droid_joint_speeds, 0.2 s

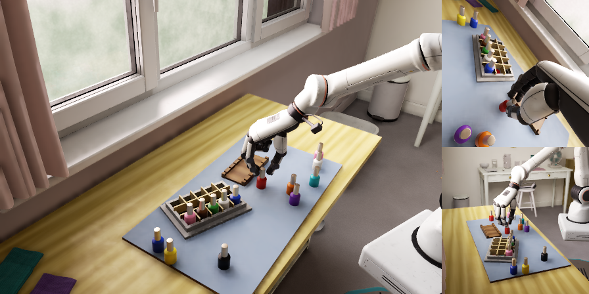R joints -19 4 122 34 33 -73, 521 255 78, -1 0 -100, 63 78 0, 20, tips 22 46 177, 34 87 178, 9 87 178, -14 57 94, -30 55 84. Torso joints 345. Camera -210 923 782, 69 -48 -54, -55 -83 3

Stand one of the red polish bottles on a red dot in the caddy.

[-0.01, 0.02, 0.02, 0.05, -0.04, -0.03, 0.92, 0.000, 0.012, 0.000, 0.000, -0.015, 0.000, 0.000, -0.017, 0.000, 0.000, 0.000, 0.000, 0.000, 0.000, 0.000, 0.000]
